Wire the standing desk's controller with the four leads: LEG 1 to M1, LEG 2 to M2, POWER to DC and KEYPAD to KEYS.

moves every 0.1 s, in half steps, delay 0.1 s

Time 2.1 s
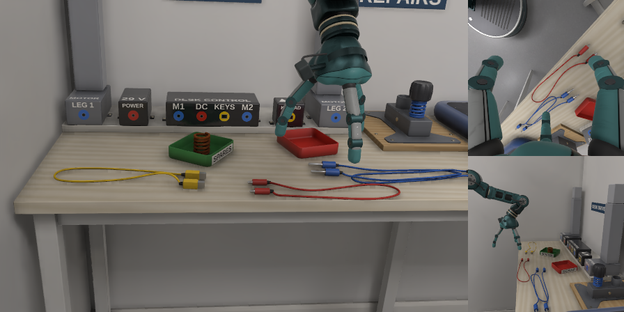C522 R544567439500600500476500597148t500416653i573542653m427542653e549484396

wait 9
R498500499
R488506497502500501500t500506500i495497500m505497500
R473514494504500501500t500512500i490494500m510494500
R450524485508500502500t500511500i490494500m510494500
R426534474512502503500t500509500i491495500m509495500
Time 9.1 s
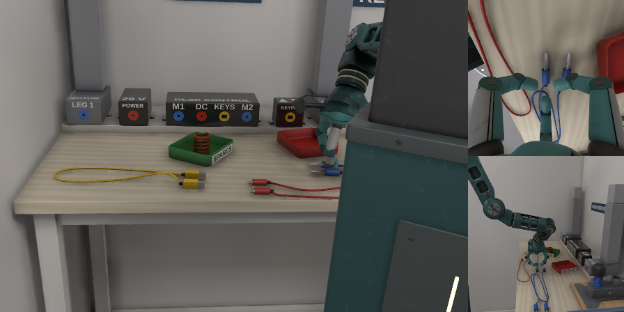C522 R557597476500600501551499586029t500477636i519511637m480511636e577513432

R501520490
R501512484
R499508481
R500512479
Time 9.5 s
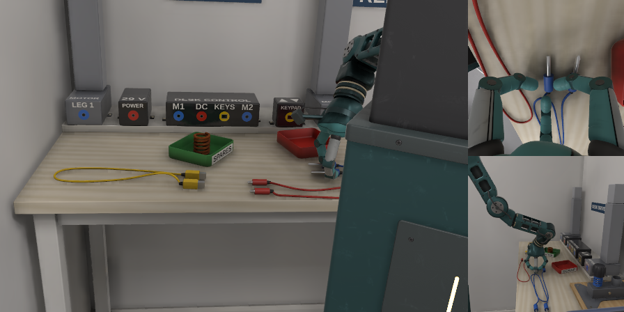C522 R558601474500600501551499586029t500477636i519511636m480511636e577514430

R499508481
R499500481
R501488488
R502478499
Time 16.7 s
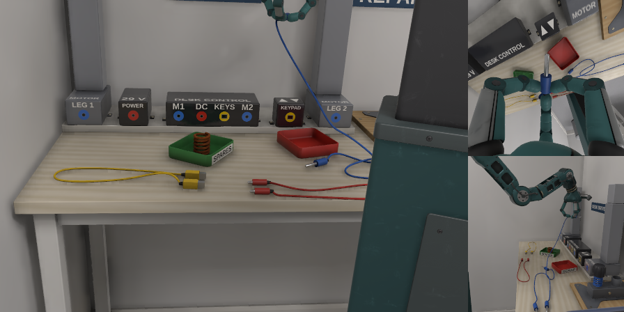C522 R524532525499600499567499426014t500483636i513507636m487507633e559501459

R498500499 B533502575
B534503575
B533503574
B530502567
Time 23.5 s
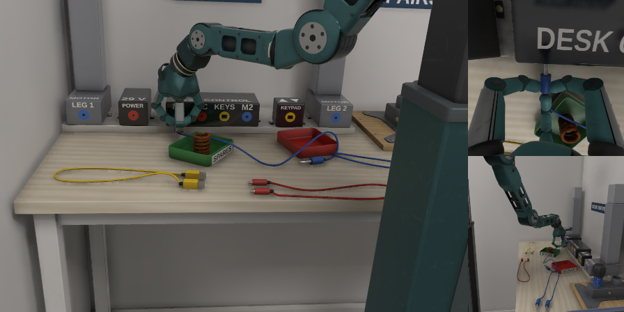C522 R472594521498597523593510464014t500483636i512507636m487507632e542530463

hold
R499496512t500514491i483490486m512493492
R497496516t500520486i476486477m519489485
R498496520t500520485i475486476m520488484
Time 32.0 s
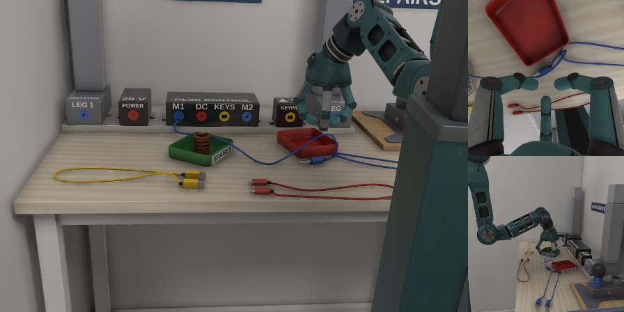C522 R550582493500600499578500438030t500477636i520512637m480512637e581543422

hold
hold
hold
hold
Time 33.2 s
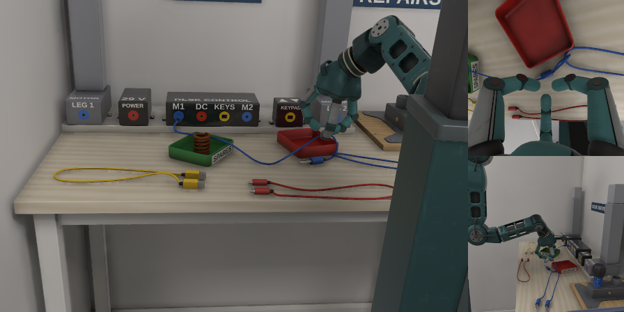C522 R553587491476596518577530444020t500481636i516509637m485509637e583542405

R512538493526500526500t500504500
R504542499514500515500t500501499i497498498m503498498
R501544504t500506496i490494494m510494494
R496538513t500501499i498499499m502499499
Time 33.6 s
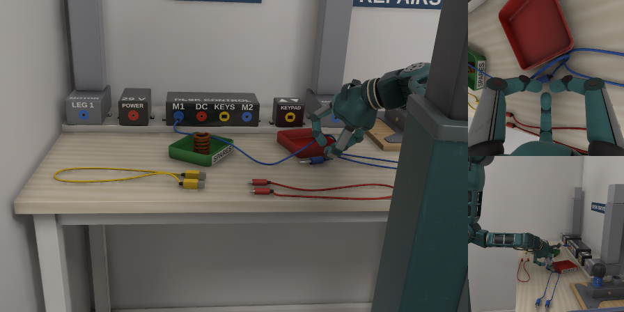C522 R554596491464589529572546448010t500485635i511506635m489506635e581541400

R493528517t500505497i494497496m506497496
R495522511t500499502i504502503m495503503
R499516504
R503510488t500497503
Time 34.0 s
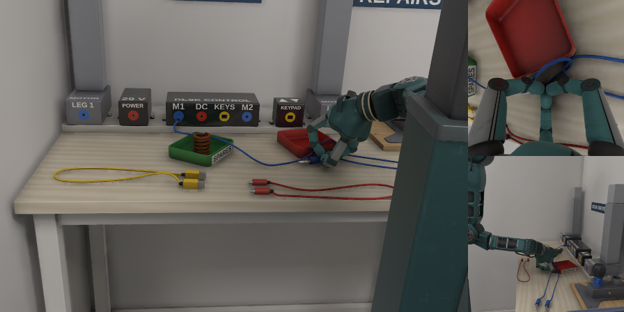C522 R553600493464589529572546448008t500488634i510506635m489506635e582542403

R509508476
R512508468t500497504
R510504467t500497504
R509502469t500498503
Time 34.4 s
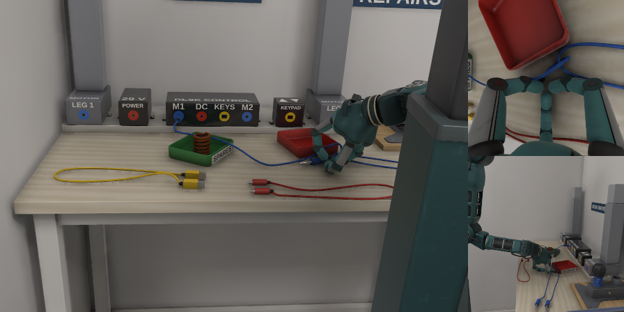C522 R555601487464589529572546448012t500485637i512507636m488507636e580541398

R507500475500498500500t500497500i503502500m497502500
R505494485494494500500t500493499i508505501m491505501
R499486496484492499500m490506500
R496482501474494488500i505503500m494503500
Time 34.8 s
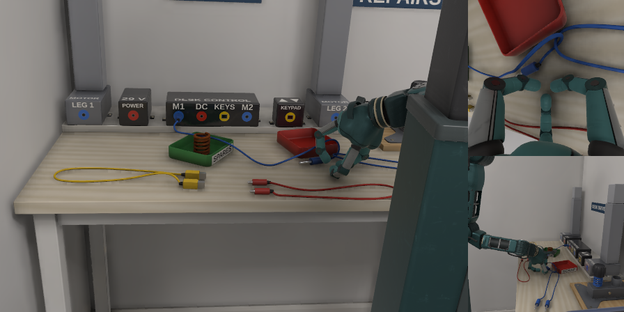C522 R556600484464590523574543448026t500479637i518510637m481511636e580541398

R489484501468496474500m499501500
R486484498468502461500
R486482498473508457500
R488486497485510464500
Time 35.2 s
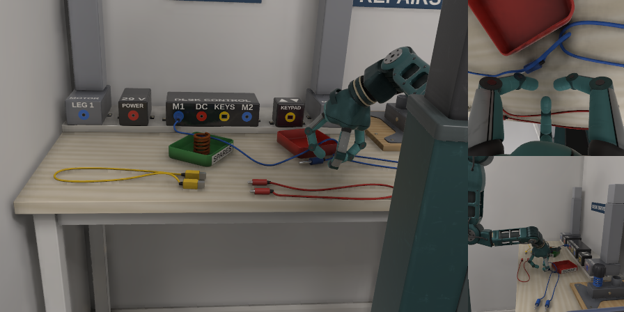C522 R554596483489599501580510441030t500477637i519511636m480512636e584542406

R492490498497510476500
hold
hold
R500500500500500500500
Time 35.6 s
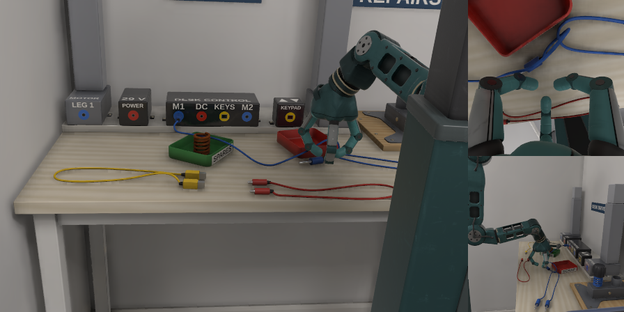C522 R554595482500600500578501437029t500477637i519511636m480512636e585542408

hold
hold
R500502506504490499500
R499502512509482498500
R497502518511476499500
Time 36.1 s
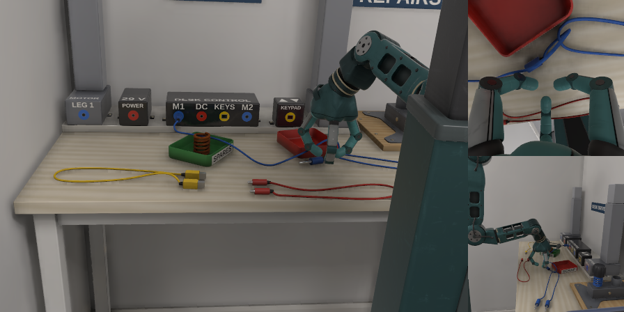C522 R553595483500600502581501441029t500477637i519511636m480512636e585542408

R498502520511472499500
R499504518511472499500
R499504518511472497500
R499504518511472497500
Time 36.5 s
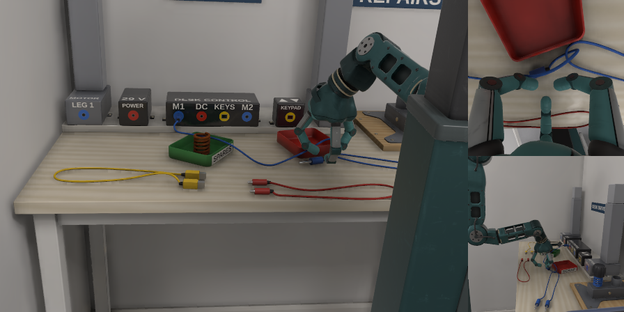C522 R553596488500599511591505459029t500477637i519511636m480512636e584543410

R499502518512472495500
R499502518512472495500
R497504518510474495500
R498508514507480496500
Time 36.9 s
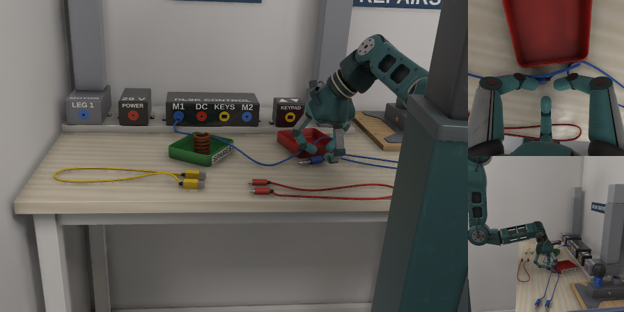C522 R553597492500598520598504480029t500477637i519511636m480512636e583543413

R499510510505488497500
R501514504
R500516500
R501512498
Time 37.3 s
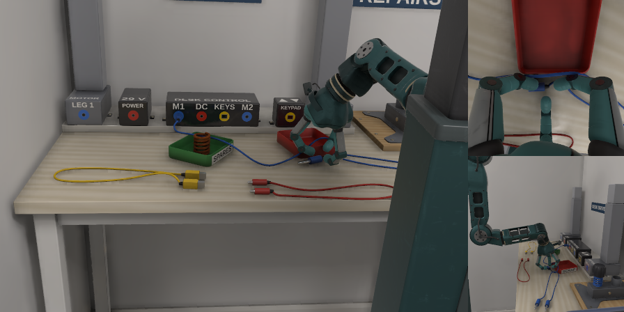C522 R552599494500597523599502488029t500477637i519511636m480512636e583543414

hold
R504502495496500501500
R505504489491500502500
R507504483489504501500
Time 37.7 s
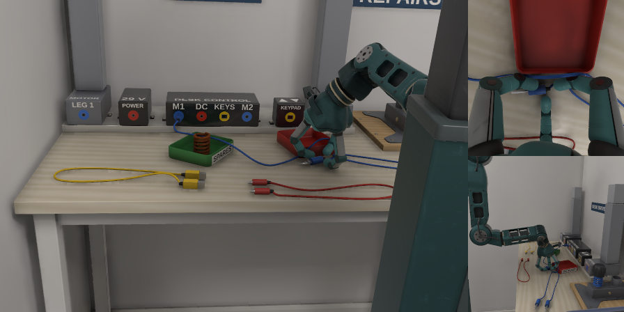C522 R553600493500598521599503488029t500477637i519511636m480512636e583543414

R510504480489508503500
R511502478486510504500
R511502478487512502500
R509502478487512502500
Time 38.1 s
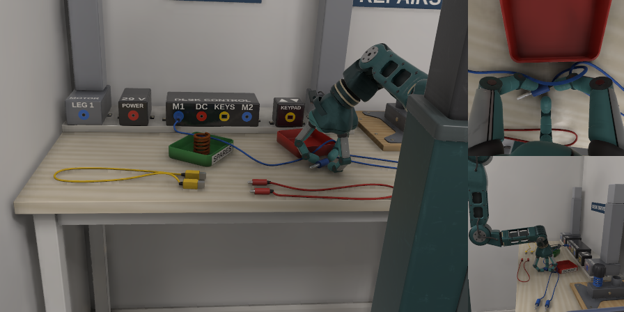C522 R555601488499599511598504481029t500477637i519511636m480512636e583543413

R508500481489512503500
R503492488494508500500
R500486494496506499500
R495484496496516499500
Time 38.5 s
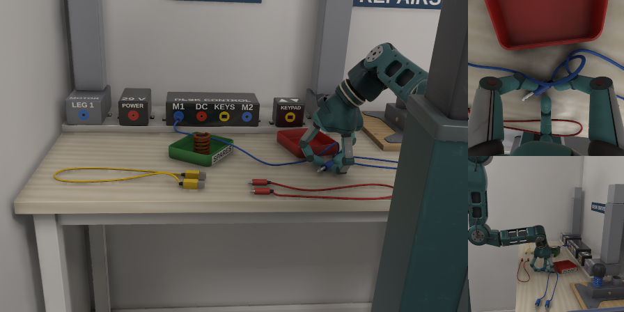C522 R556600485498600505596503474030t500477637i520511636m480512636e583543412

R492486498496528501500
R489486495496536501500
R489484495496540499500
R491486495496534499500
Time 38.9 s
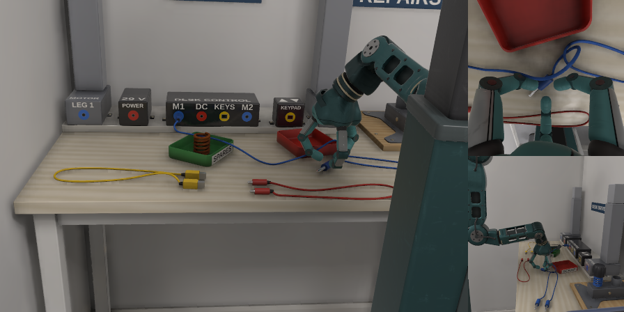C522 R554597484499600502588502453030t500477637i520511636m480512636e584543410

R495492496496524499500
R498496499
hold
R500500500500500500500
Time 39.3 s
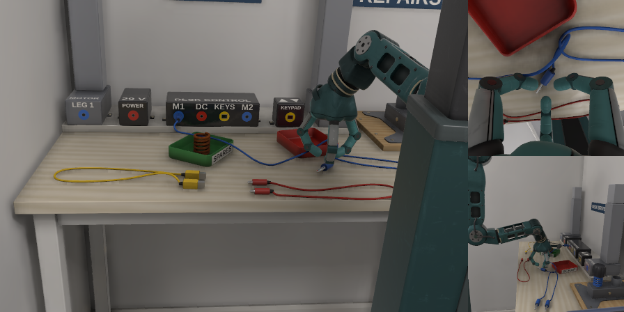C522 R553595483500600500580500441030t500477637i520511636m480512636e585543409

hold
hold
R501502502500490500500
R504504507500478500500
R507506512500464500500
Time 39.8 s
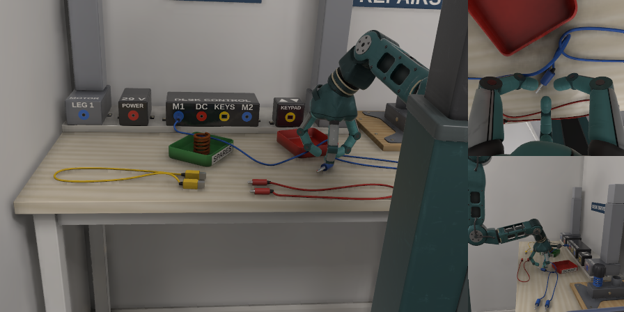C522 R554596484500600500583500445030t500477637i520511636m480512636e584543411

R510508515500452500500
R511510514500450500500
R509512513500456500500
R507518511500472500500
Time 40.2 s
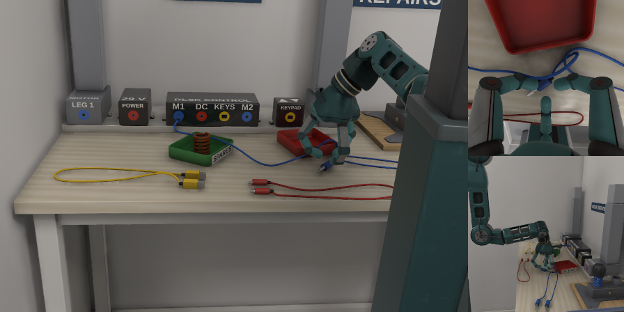C522 R555598486500600500597500476030t500477637i520511636m480512636e583543418

R505524506
R501522502
R500516500t500504500i498499500m502499500
R500508500t500506500i496498500m504498500
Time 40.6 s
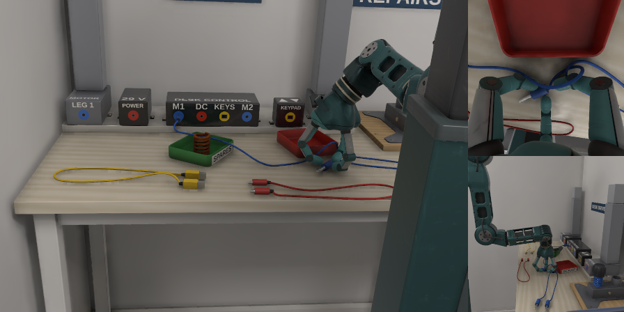C522 R556602488500600500599500484029t500477637i520511636m480512636e582543420

Rm504498500
Rt500504500i496498500m504498500
Rt500503500i496497500m504498500
Rt500500499i497499499m502499499
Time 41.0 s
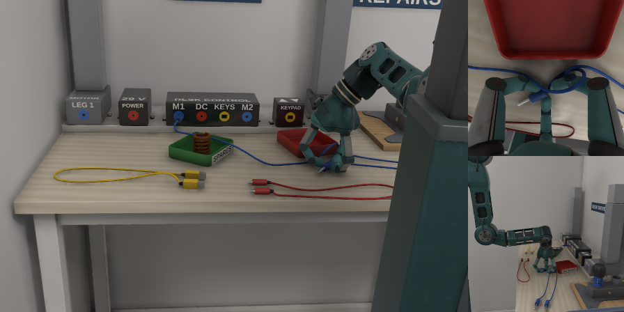C522 R556603488500600500599500484020t500483637i516509637m484509637e582543420

Rt500504497i493496496m507496496
Rt500507495i489494493m511494493
R500502500t500508495i490494493m511494493
hold
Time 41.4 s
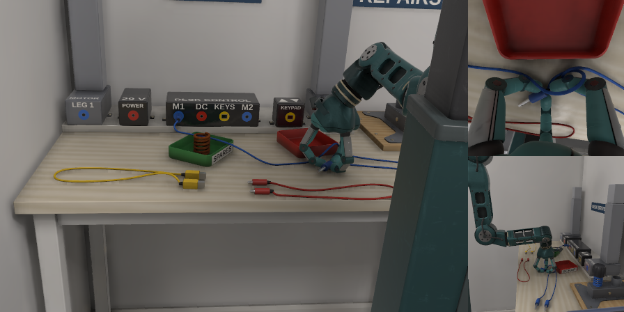C522 R556603488500600500599500484015t500484635i513507635m486508636e582543419

hold
R500480500
R500456500502498501500
R498440501508484502500
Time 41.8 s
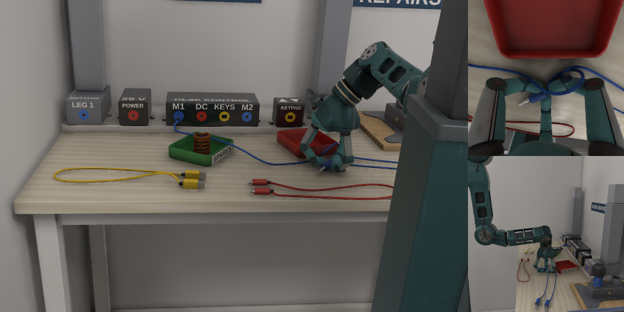C522 R556600488500600500599500484014t500485635i512507635m486508636e582543419

R496432501514468502500
R489426503522454502500
R482428503527444502500
R485450502531434501500
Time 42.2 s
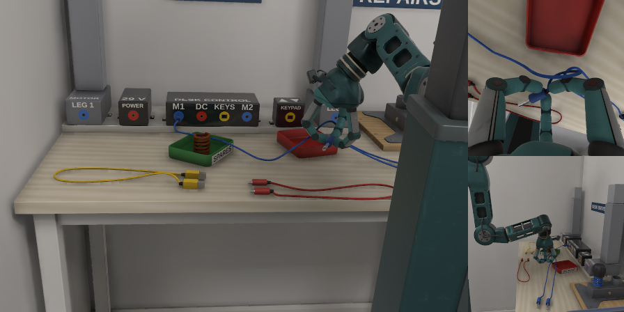C522 R554585488496599513599502512014t500485635i512507635m486508636e582543419

R487474500534430498500
R488484497540430493500
R488486499545432490500
R488486499546434486500
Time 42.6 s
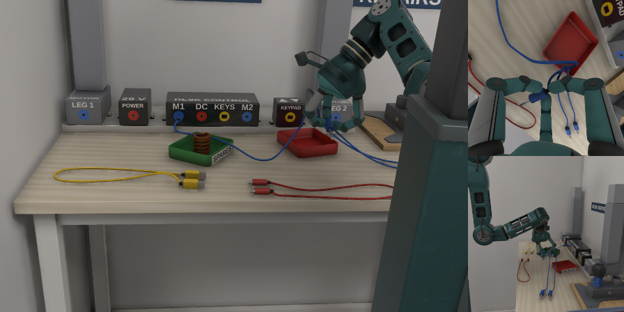C522 R551578489486592537580488559014t500485635i512507635m486508636e583543415

R488486499545436482500
R485488500545436476500
R485488500542436471500
R485488500539438466500
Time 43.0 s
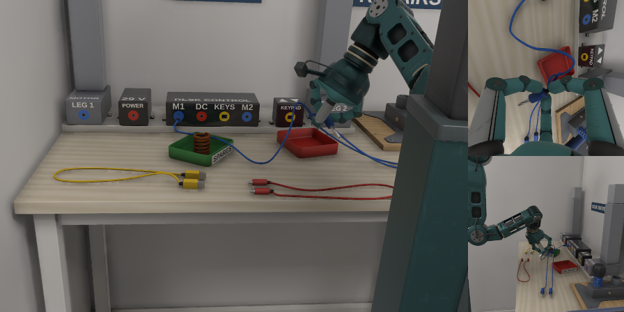C522 R548575489476579557540455580014t500485635i512507635m486508636e585543409

R484488499538440463500
R484488499535440458500
R484490499532440455500
R484490499529442452500
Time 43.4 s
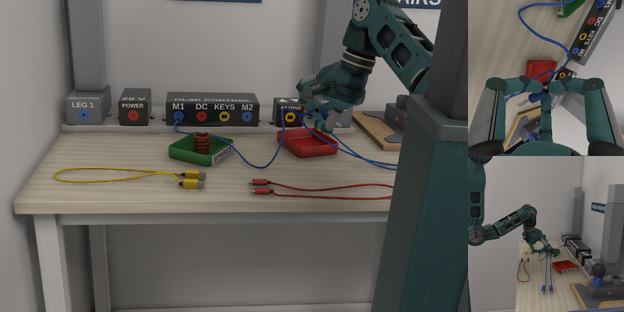C522 R545572489469570565486429569014t500485635i512507635m486508636e587542408

R484490499527444452500
R482490499527442452500
R482490499525442451500
R478488498523444450500
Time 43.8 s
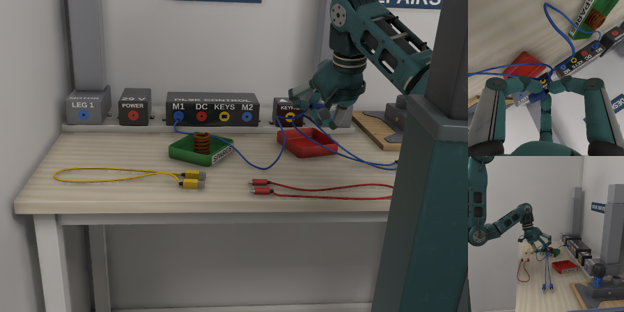C522 R541570489465568565436433536013t500485635i512507635m486508636e588542410

R468486495521444456500
R439480488513442464500
R409472482505440470500t500506497i494496496m509495495
R394470477501438475500t500507496i493496495m510494494
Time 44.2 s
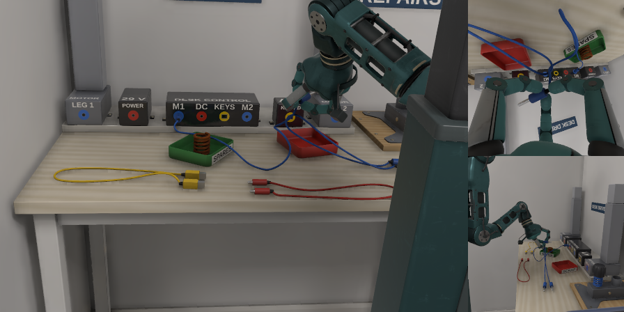C522 R530566487460571557411454494014t500485635i512507635m486508636e583543416

R395472475502440480500t500505498i495497497m507496496
R409476477503446484500
R428482481500456487500
R454488486497468491500t500506497i494497496m508495495
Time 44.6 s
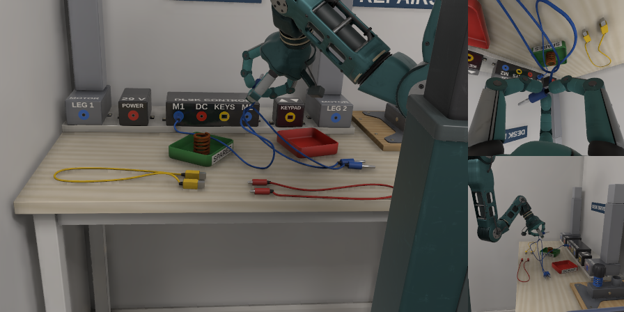C522 R508561481450578539416468456014t500485636i512507635m486508636e571542423

R473492492495478494500
R486496498
R496498501500498500500
hold
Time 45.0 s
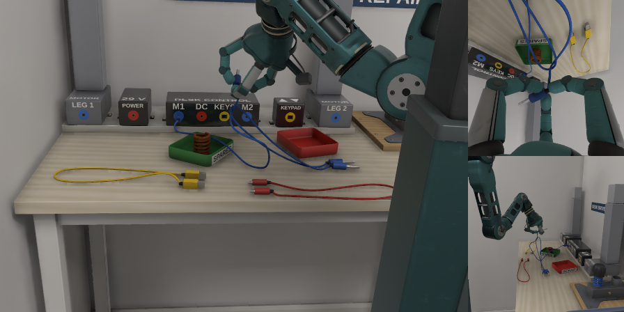C522 R503559479449580530421470446014t500485636i512507635m486508636e568541425

hold
hold
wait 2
R502500501 B500500501
B500500502
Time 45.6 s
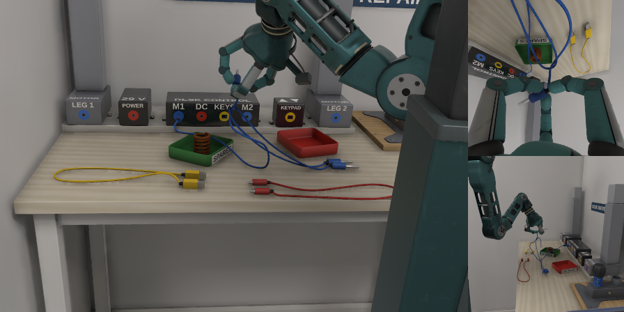C522 R503559479449580530421470446014t500485636i512507635m486508636e568541425

R501500502 B500500503
R501500504 B499500504
R503500505 B499500505
R505500506500502500500 B499500505
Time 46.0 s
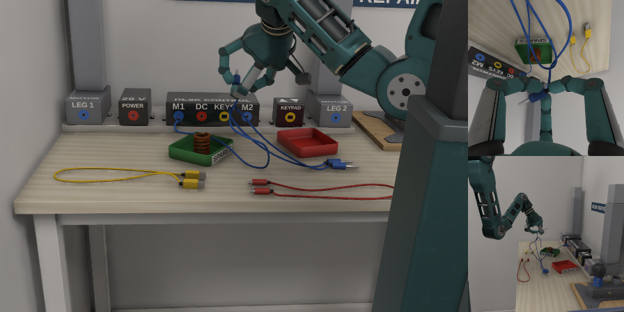C522 R502559479449580530422470445014t500485636i512507635m486508636e568541424

R507500506 B499500506
R506500508500502500500 B499500507
R508498509500502500500 B499500508
R507498511500504500500 B498500509
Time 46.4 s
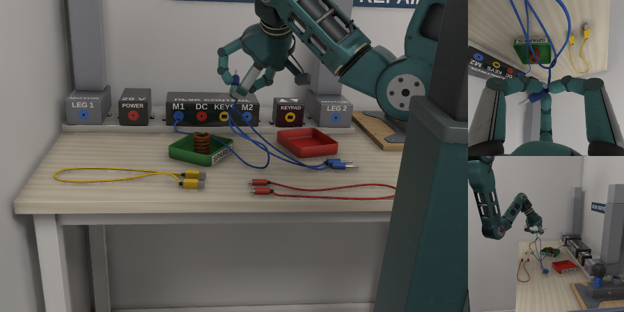C522 R502559479448580529422470445014t500485636i512507635m486508636e568541424

R509500511 B498500510
R511500512500504500500 B498500510
R511500514500504500500 B498500511
R512500516500504500500 B498500512
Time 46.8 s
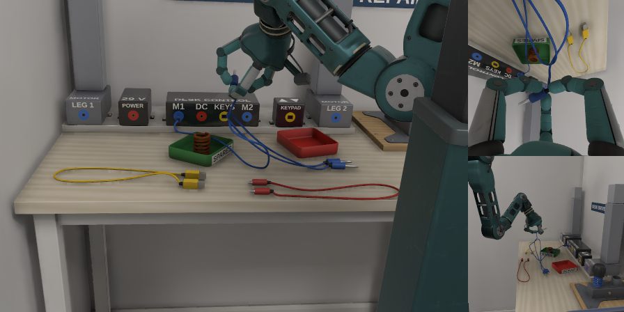C522 R502559478448580529422470444014t500485636i512507635m486508636e567541423

R514500517500504500500 B498500513
R514500517500506500500 B498500514
R513500519500506500500 B498500515
R515500521501506498500 B498500515
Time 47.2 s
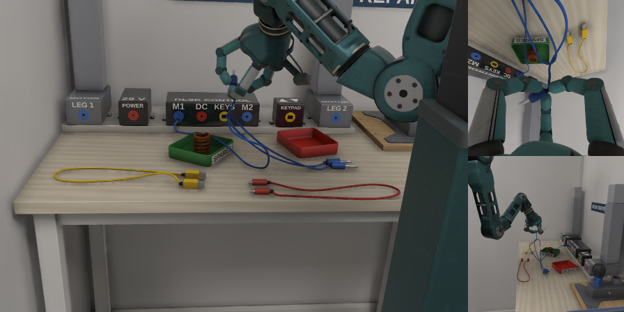C522 R501559478448580529423470444014t500485636i512507635m486508636e566541422

R517500522501506498500 B497500516
R518500522500506500500 B497500517
R518500522500506500500 B497500517
R520500523500506500500 B497500518
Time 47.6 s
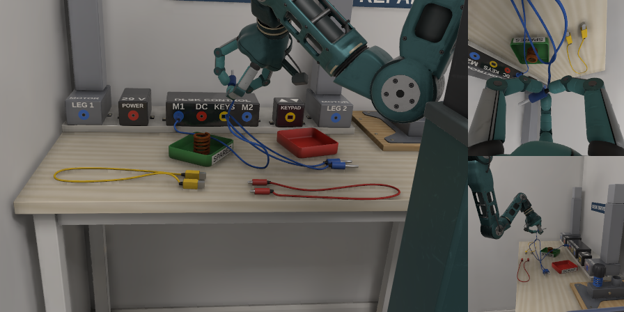C522 R501559477448581529423471443014t500485636i512507635m486508636e565541421

R520498525500508500500 B497500519
R522498525500508500500 B497500519
R521500527500508500500 B497500520
R523500528500508500500 B497500520
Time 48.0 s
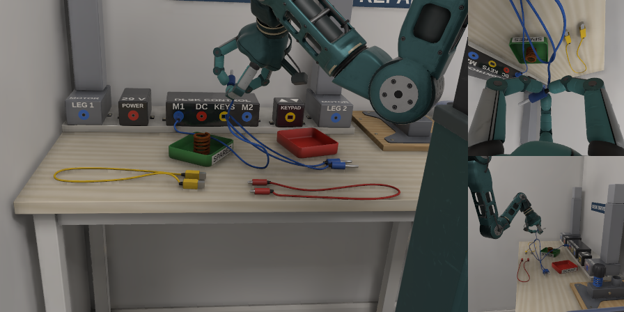C522 R500559477448581528423470443014t500485636i512507635m486508636e564541420

R523500528502508501500 B496500521
R523500530502508501500 B496500521
R523500530500508500500 B496500522
R524500530500510500500 B497500522
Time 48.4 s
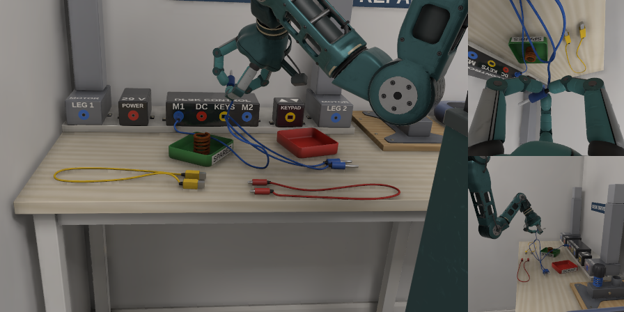C522 R500559477448580528423470443014t500485636i512507635m486508636e564541419

R524500530501510498500 B497500523
R526500533501508498500 B496500523
R526500533500508500500 B496500524
R526498531500510500500 B496500524
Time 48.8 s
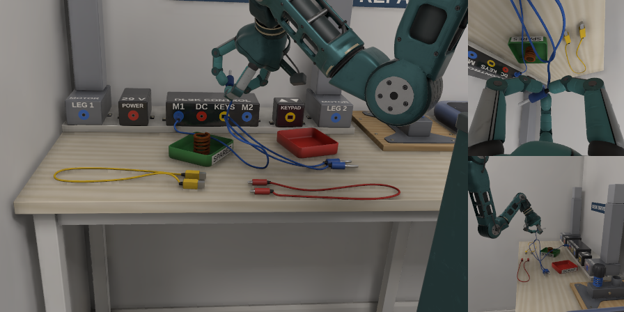C522 R500559477448581528424471443014t500485636i512507635m486508636e563541417

R528498533500510500500 B496500524
R527500535500510500500 B496500524
R527500535500510500500 B496500524
R527500535500510500500 B496500525
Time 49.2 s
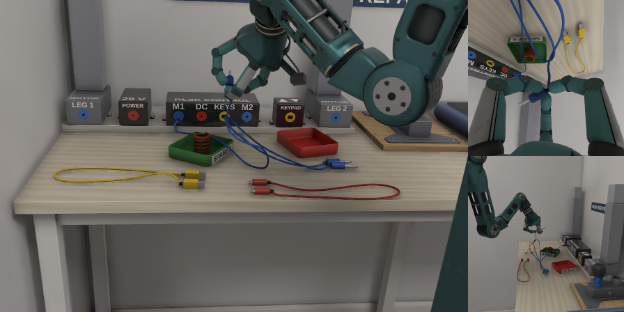C522 R499559476448581528424470443014t500485636i512507635m486508636e561541416

R527500535502510501500 B496500525
R528500533502510501500 B496500525
R530500534501510498500 B496500525
R529500536501510498500 B496500525
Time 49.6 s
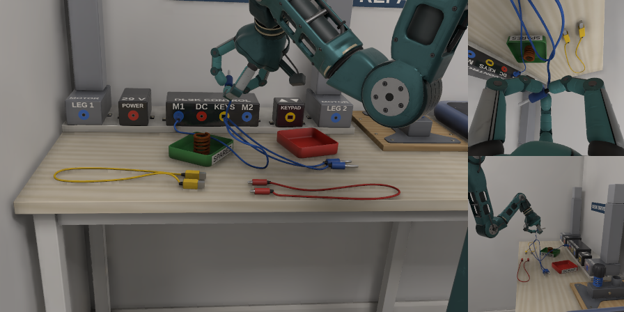C522 R499559476447580528424470442014t500485636i512507635m486508636e561541414

R529500536500512500500 B496500525
R529500536500512500500 B495500525
R529498536500510500500 B495500525
R530498534500510500500 B496500525
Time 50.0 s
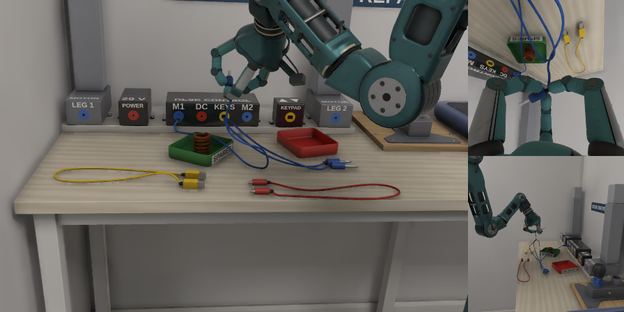C522 R499559476448581528424471443014t500485636i512507635m486508636e560541413

R529500536500510500500 B496500525
R527502535500510500500 B496500524
R527500535500510500500 B496500524
R527498535501510498500 B496500524
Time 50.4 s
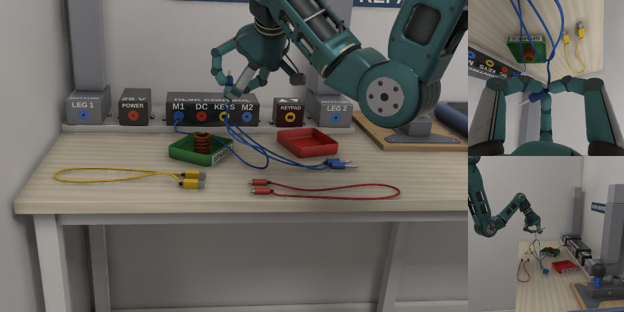C522 R499559476448581528424470443014t500485636i512507635m486508636e559540412

R528500533501510498500 B496500524
R528500533500510500500 B496500524
R528500533500510500500 B496500523
R528500533502510501500 B496500523
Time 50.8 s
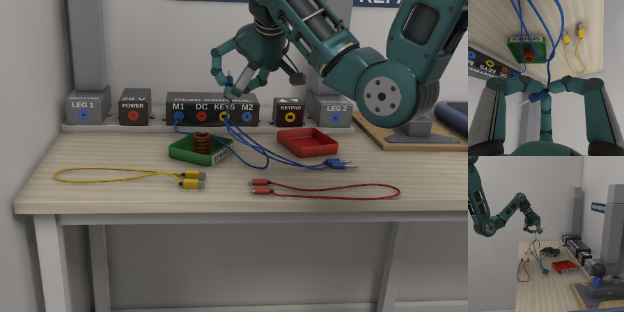C522 R499559476448581528424470443014t500485636i512507635m486508636e558540411

R528500533502510501500 B497500522
R526500531500510500500 B497500522
R526500531500510500500 B496500522
R526500533500508500500 B496500521
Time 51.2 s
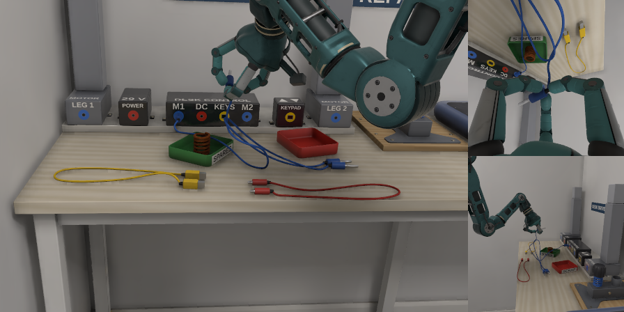C522 R499559476448580528423470443014t500485636i512507635m486508636e558540410

R524498530501508498500 B497500520
R525498528501510498500 B497500520
R524500530500510500500 B496500520
R523502528500508500500 B497500519
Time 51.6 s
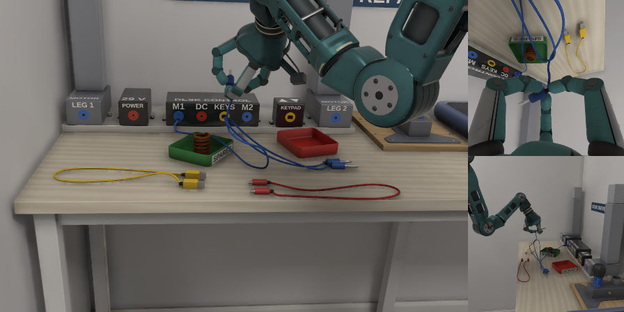C522 R500559477448581529423471443014t500485636i512507635m486508636e557539409

R524500526500508500500 B497500518
R523500528500508500500 B497500518
R521500527500508500500 B497500517
R520498525500506500500 B497500516
